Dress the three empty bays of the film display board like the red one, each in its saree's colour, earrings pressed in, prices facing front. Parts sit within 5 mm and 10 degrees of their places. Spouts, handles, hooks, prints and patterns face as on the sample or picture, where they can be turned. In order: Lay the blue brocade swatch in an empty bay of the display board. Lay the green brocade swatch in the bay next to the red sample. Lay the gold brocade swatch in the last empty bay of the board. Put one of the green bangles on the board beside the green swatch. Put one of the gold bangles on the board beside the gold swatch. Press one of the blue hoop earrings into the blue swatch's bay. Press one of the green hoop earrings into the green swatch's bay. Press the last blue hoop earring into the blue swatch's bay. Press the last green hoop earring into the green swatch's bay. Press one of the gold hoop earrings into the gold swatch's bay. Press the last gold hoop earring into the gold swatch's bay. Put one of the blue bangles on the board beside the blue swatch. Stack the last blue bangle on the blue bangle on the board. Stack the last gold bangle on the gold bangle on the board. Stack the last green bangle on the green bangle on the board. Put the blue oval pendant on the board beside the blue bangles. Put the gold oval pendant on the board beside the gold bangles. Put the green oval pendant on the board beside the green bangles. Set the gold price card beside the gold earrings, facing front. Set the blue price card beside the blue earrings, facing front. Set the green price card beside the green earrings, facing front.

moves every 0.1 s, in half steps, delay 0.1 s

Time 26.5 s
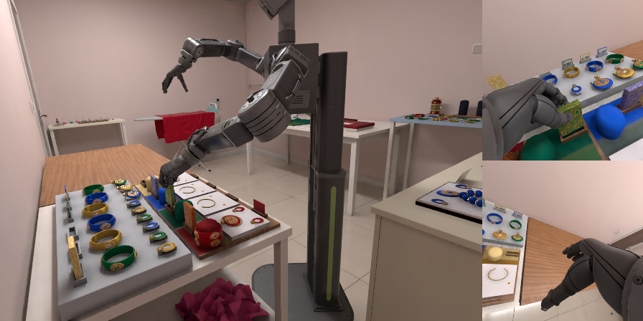C516 R425502565500600500400500502080t513490603i518589604m503590605r489590602l476588586e494455626 L435576463468588535582507557007t513471605i519451605m505452606r491464547l482465543e512518403

hold
L500502500500504500500
L500508498498508498500
L500520498
L502530500
L502532502
L502528502
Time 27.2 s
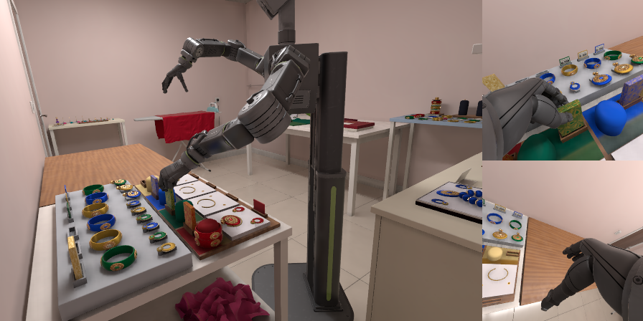C516 R425502565500600500400500502080t513490603i518589604m503590605r489590602l476588586e494455626 L435581463470589535584507554007t513471605i519451605m505452606r491464547l482465543e512519404

L502516500
hold
hold
hold
L502500502t500488496i499506498m500507497
Lt500496499i500502499m500502499
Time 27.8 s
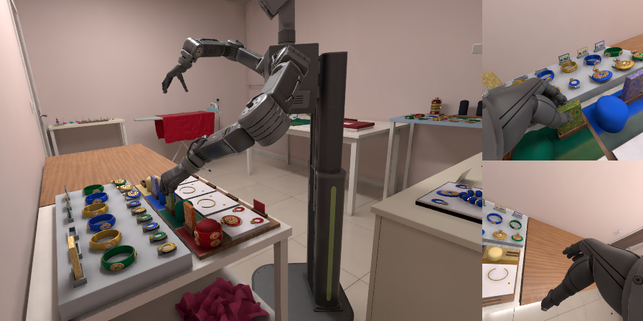C516 R425502565500600500400500502080t513490603i518589604m503590605r489590602l476588586e494455626 L435583462470589535584507554007t513471605i519451605m505452606r491464547l482465543e512520404

Lt500501500i500499500m500499500
L502500500t500501500i500498500
Lt500501500i500498500m500498500
L502496500t500502500i500498500m500498500
L502484500t500505499i500495500m500493499r500501501l500500501e495488497
L502468500t500510499i500490500m500489499r500502503l500500502e495480493
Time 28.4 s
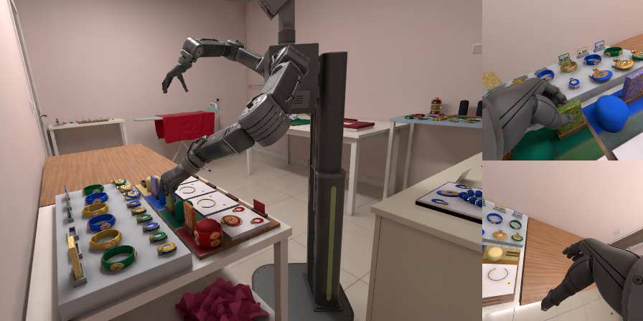C516 R425502565500600500400500502080t513490603i518589604m503590605r489590602l476588586e494455626 L435583462470589535584507554013t513474605i520448605m506449606r491464547l482465543e512520404

L502448502t500508499i500492500r500501505l500501503
L501436494t500505500l500501503
L490438461r500500502
L480450424r500500502l501502503
L469464396
